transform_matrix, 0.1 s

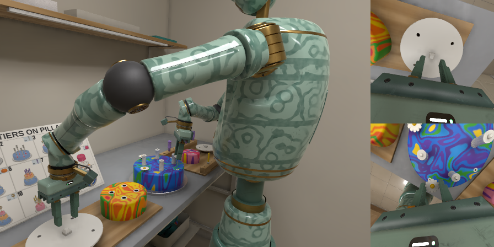R 307 -81 945, 13 8 -99, 48 -88 -1, 32. L 487 366 895, 0 0 -100, 27 96 0, 36. Base. Camera 55 821 1292, 24 -95 -21, -97 -26 6
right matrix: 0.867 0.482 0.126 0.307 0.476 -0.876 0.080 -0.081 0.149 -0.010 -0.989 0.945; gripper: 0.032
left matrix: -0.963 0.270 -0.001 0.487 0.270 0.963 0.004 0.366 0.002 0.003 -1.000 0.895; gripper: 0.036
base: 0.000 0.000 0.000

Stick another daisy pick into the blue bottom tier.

right matrix: 0.867 0.482 0.127 0.307 0.475 -0.876 0.084 -0.081 0.152 -0.013 -0.988 0.942; gripper: 0.027
left matrix: -0.963 0.270 -0.001 0.487 0.270 0.963 0.004 0.365 0.002 0.003 -1.000 0.895
